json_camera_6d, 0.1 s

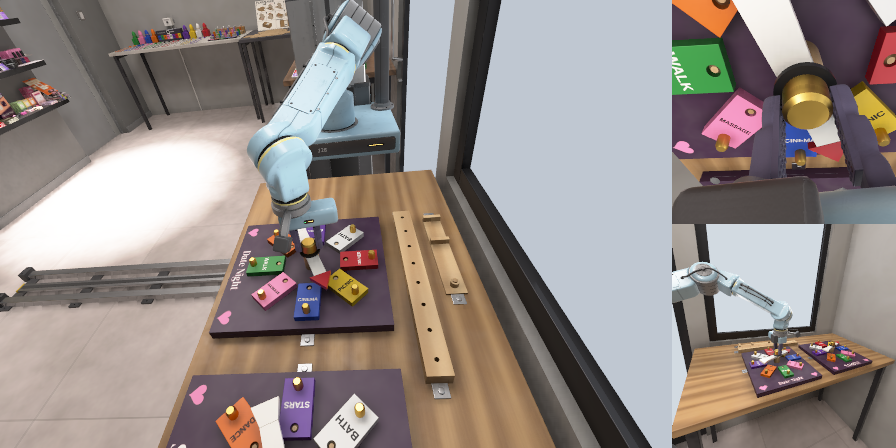R -69 41 616, 10 78 62, 98 -17 5, 29. Base. Camera 471, -10 -78 -62
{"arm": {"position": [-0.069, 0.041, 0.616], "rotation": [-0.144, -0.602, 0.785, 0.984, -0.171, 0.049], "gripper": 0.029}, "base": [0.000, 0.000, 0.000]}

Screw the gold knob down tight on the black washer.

{"arm": {"position": [-0.068, 0.041, 0.618], "rotation": [-0.083, -0.617, 0.783, 0.991, -0.136, -0.003], "gripper": 0.018}, "base": [0.000, 0.000, 0.000]}
